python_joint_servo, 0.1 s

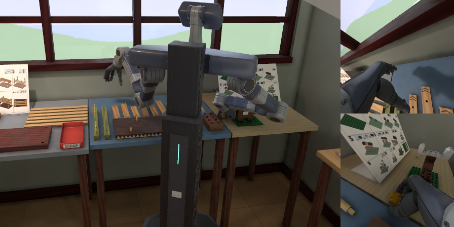R joints 44 52 -111 110 -2 -86 141, 482 -102 18, 44 36 -82, 63 -77 0, 27, tips 15 18 124, 15 76 125, 6 43 74, -10 40 66, -22 39 59. L joints 34 48 16 90 -18 -99 3, 434 580 167, 0 0 -100, -50 -87 0, 96, tips 15 12 123, 21 -106 124, 4 -106 125, -13 -107 122, -28 -104 102. Torso joints 523. Base. Camera -1363 -300 804, 88 25 -39, 29 -96 3
right.servo_j([0.768, 0.906, -1.939, 1.913, -0.035, -1.501, 2.452])
right.gripper.move(0.027)
right.move_thumb(0.015, 0.018, 0.124)
right.move_index(0.015, 0.076, 0.125)
right.move_middle(0.006, 0.043, 0.074)
right.move_ring(-0.010, 0.040, 0.066)
right.move_little(-0.022, 0.039, 0.059)
left.servo_j([0.592, 0.835, 0.272, 1.568, -0.322, -1.720, 0.047])
left.gripper.move(0.096)
left.move_thumb(0.015, 0.012, 0.123)
left.move_index(0.021, -0.106, 0.124)
left.move_middle(0.004, -0.106, 0.125)
left.move_ring(-0.013, -0.107, 0.122)
left.move_little(-0.028, -0.104, 0.102)
torso.move(0.523)
base.move(0.000, 0.000, 0.000)

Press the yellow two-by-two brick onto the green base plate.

right.gripper.move(0.010)
right.move_thumb(0.015, 0.030, 0.124)
right.move_index(0.015, 0.064, 0.125)
right.move_ring(-0.010, 0.041, 0.065)
right.move_little(-0.021, 0.039, 0.059)
